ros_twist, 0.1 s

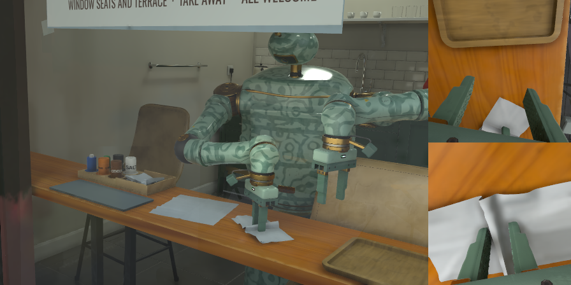R 500 7 13, 0 0 -100, -71 -71 0, 23. L 553 203 141, 1 -1 -100, 86 -51 1, 60. Base. Camera 1668 348 474, -91 -38 -19, -39 92 4

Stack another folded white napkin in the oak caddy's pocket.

right_twist: {linear: {x: 0.003, y: -0.003, z: 0.000}, angular: {x: 0.02, y: -0.03, z: -0.01}}
right_gripper: {position: 0.013}
left_twist: {linear: {x: 0.000, y: 0.000, z: 0.000}, angular: {x: 0.00, y: 0.00, z: 0.00}}
left_gripper: {position: 0.060}
cmd_vel: {linear: {x: 0.000, y: 0.000}, angular: {z: 0.00}}
